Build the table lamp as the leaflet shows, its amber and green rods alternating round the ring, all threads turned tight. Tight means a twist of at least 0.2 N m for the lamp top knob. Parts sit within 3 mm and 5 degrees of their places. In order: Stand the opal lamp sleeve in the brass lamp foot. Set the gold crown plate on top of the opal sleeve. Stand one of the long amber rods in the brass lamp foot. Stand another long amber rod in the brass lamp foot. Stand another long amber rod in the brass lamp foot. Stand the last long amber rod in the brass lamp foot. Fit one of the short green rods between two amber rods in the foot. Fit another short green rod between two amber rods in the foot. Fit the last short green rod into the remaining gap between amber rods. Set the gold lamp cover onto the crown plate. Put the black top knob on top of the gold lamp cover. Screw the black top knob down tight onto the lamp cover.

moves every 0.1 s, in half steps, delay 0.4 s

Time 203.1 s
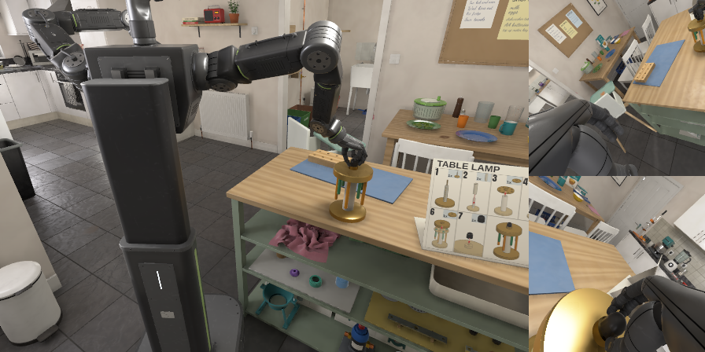C527 R578610492517599499599483496023t506521603i521556605m505557606r491535548l482535543e533512448 L387536587502600499410501457037t512486605i519436605m505436605r492466555l482467550e308498531

Rt501501500r500499503
Rt501501500r500500502l500500503
Rr500500502
hold
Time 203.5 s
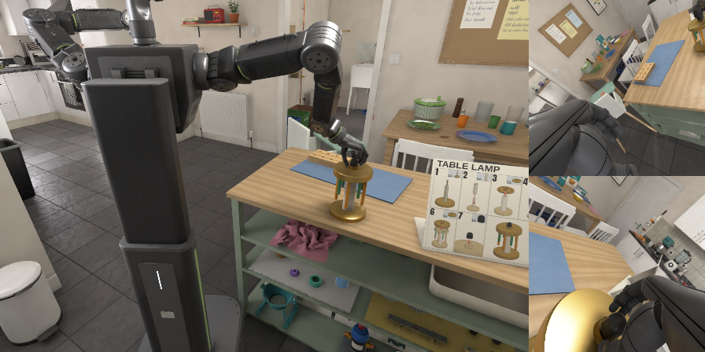C527 R578610492517599499599483496034t511516604i520562605m505562606r492534552l482533547e533512448 L387536587502600499410501457037t512486605i519436605m505436605r492466555l482467550e308498531

hold
R498498499500490500500
R497498496500480500500
R497498496500466500500
R498498495500452500500
R500496496501430498500
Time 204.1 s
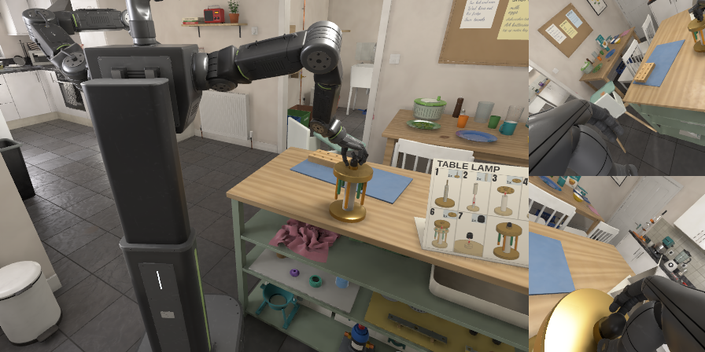C527 R578610492517599499599483496033t512516604i520562605m506562606r492533555l482533550e533512448 L387536587502600499410501457037t512486605i519436605m505436605r492466555l482467550e308498531

R500496496501414498500
R498498495500416500500
R497500492500430500500
R497500492500456500500
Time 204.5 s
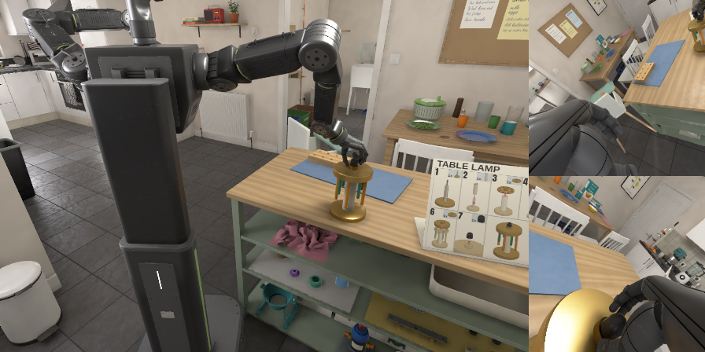C527 R578610492516599503597483517033t512516604i520562605m506562606r492533555l482533550e531510444 L387536587502600499410501457037t512486605i519436605m505436605r492466555l482467550e308498531

R498500495500478500500
R497500496
hold
hold
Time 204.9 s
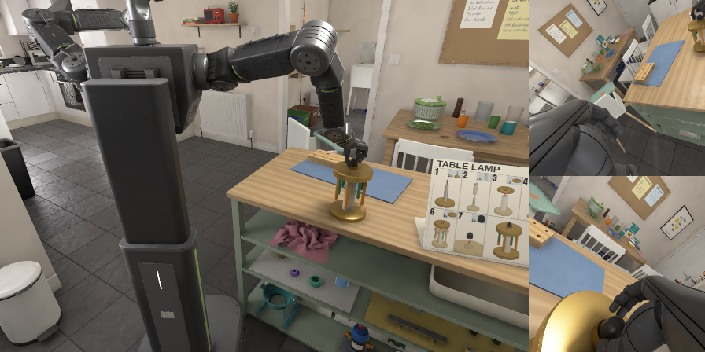C527 R578610492514599510580483558033t512516604i520562605m506562606r492533555l482533550e525514434 L387536587502600499410501457037t512486605i519436605m505436605r492466555l482467550e308498531

hold
hold
hold
hold
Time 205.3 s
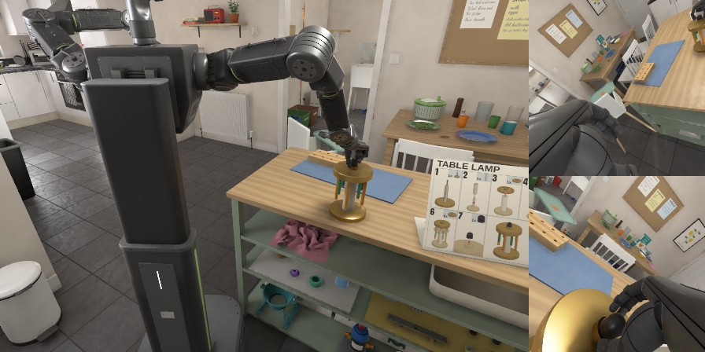C527 R578610492513599511576483563033t512516604i520562605m506562606r492533555l482533550e525515433 L387536587502600499410501457037t512486605i519436605m505436605r492466555l482467550e308498531

hold
R497498496t500505500i500495500m500494500
R500498496
Ri500495500m500494499
Rt500499500i500495500m500494500
Ri500495500m500494500
Ri500495500m500499500
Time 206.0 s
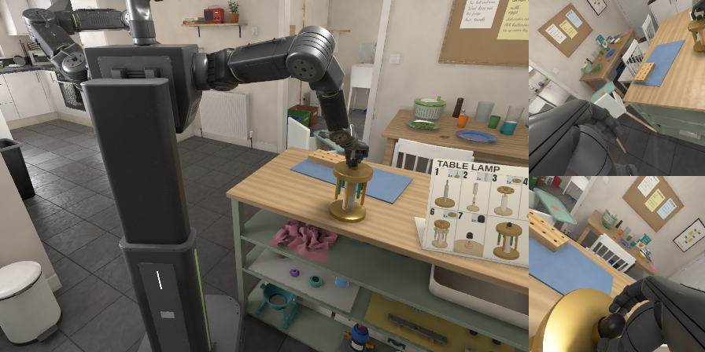C527 R578610491513599511576483563027t512519605i520559605m506558606r492533555l482533550e525515433 L387536587502600499410501457037t512486605i519436605m505436605r492466555l482467550e308498531

Rt500504500i500499500m500498499
R496500498500504500500t501513498i499497499m499496498r500501499l500500499
R496498498500522500500t502521494i499493497m499491496r500500498l500500498
R498498499500542500500t502524492i498489496m499488495r500500497l501500498
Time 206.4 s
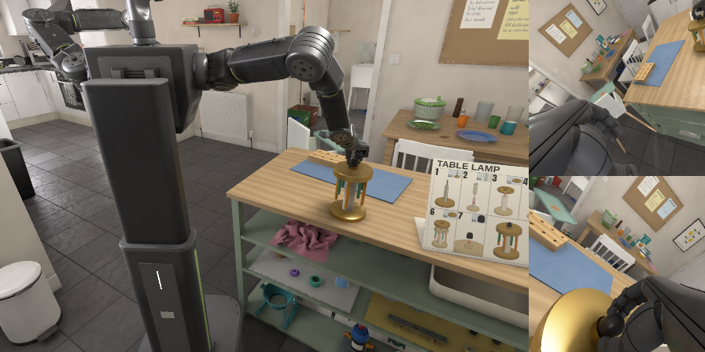C527 R578610491513599511576483563024t512518605i520554606m506554606r492533555l482533550e525515433 L387536587502600499410501457037t512486605i519436605m505436605r492466555l482467550e308498531

R498500499500556500500l501500498
R497500501500560500500t504523492i498487496m500486494r500500498l501501498
R499500497500550500500i498489496r500500498e524488543
R499500497500536500500t508522492r500500498l500500498
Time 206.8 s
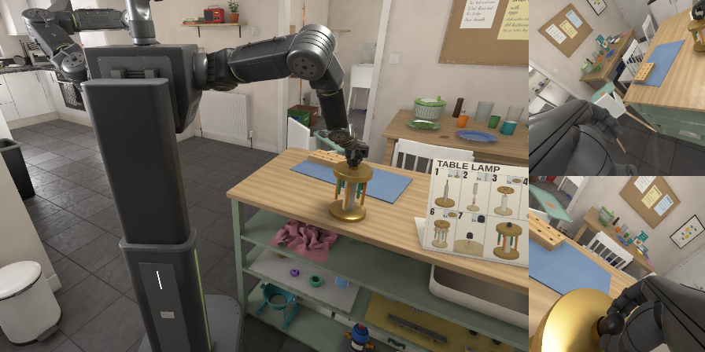C527 R578610491514599509582483554019t511522604i520554605m505554606r492534553l482533548e526513436 L387536586502600499410501457037t512486605i519436605m505436605r492466555l482467550e308498531

R498500495500526500500
R498500495500522500500t511523493m498485493r500500498l500500498
R498500495498520499500
R497500496498518499500
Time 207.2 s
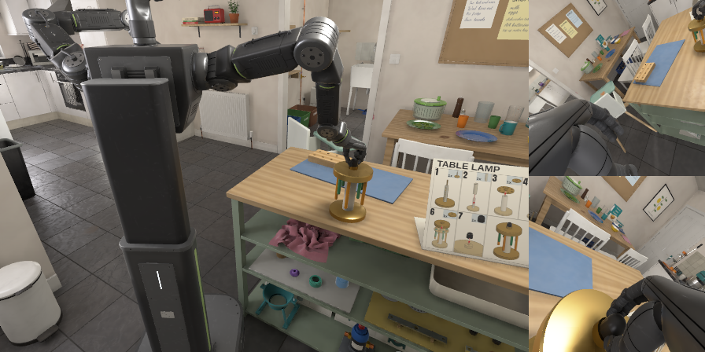C527 R578610492516599505595484528018t507523604i520551605m507555606r492534551l483534546e530510443 L387536587502600499410501457037t512486605i519436605m505436605r492466555l482467550e308498531

R497500496501516498500t513522493m498484493r500501499l500501499
R498500495501516498500
R498500495501518498500t514522492m498484492r500501499l500501499
R497500496500516500500
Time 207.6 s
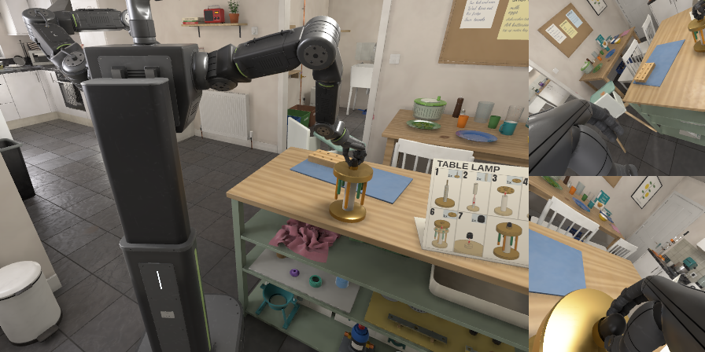C527 R578610492516599502597484517017t507524604i520552605m507555606r492534549l482534544e532510445 L387536587502600499410501457037t512486605i519436605m505436605r492466555l482467550e308498531

R497500496500516500500t515522492i498489496r500501499
R499500497500516500500
R499500497501514498500
R499500497501514498500
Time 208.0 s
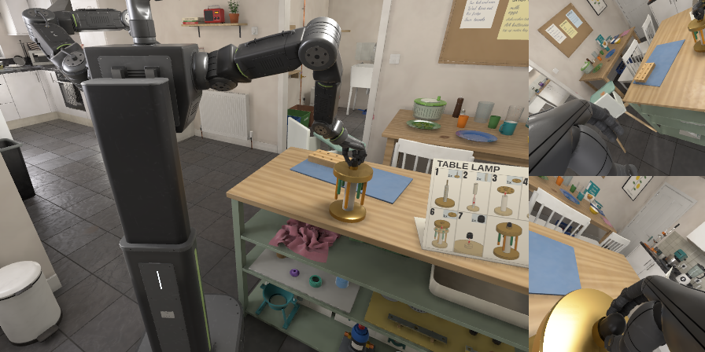C527 R578610492517599501598483508017t508524604i520553605m506554606r492535548l482535543e532510447 L387536587502600499410501457037t512486605i519436605m505436605r492466555l482467550e308498531

R499500497503512499500t515522492i496488496r499501499
R499500497502510501500
hold
R499500497501504498500
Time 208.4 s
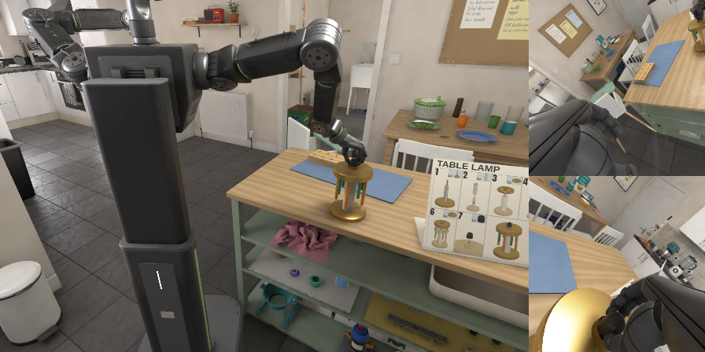C527 R578610492517599499599483500017t508524604i521552605m506554606r492535547l482535543e533511448 L387536587502600499410501457037t512486605i519436605m505436605r492466555l482467550e308498531

hold
hold
hold
R499500497500494500500t511517495i498489497m499488495
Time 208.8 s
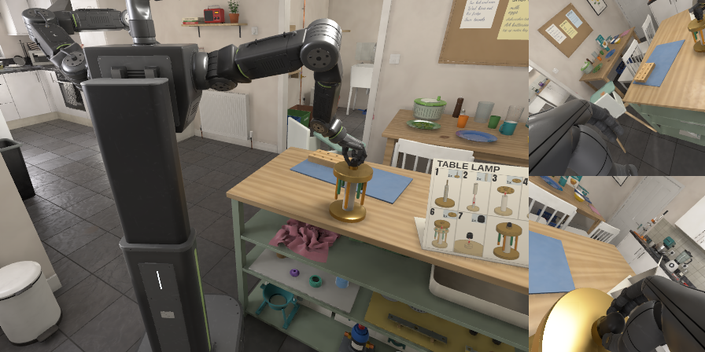C527 R578610491516599499599484497017t510524604i520553605m505554605r491536547l482535543e533511448 L387536587502600499410501457037t512486605i519436605m505436605r492466555l482467550e308498531

R499500497500486500500t504506499i499496499m500496499
R499500497501484498500t500499500i500501500m500501500
R499500497501486498500t500499500i500502500
R498490499t500498500i500502500m500502500
R498478499500494500500t500501500i499500500m500500499
